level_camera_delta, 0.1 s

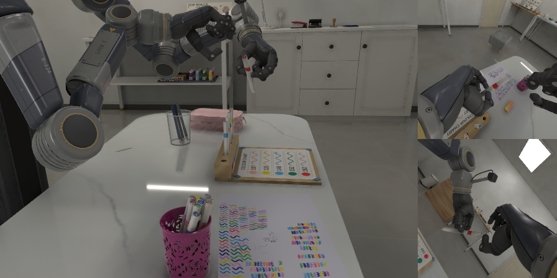R 43 65 833, 78 62 -9, 60 -71 36, 17, tips 17 24 106, 17 68 108, 6 44 74, -10 41 66, -22 39 59. L 92 142 853, -47 64 -60, -85 -14 51, 1, tips 17 -34 106, 19 -56 108, 7 -45 63, -10 -42 57, -21 -42 52. Base. Camera 404, -1 33 95, 100 3 0

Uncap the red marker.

R504507503486504488497t501503499i501497499m500500498r500500499l500500499 L501500500500501500499t500496499i501505497m500501500r500500500l500500500
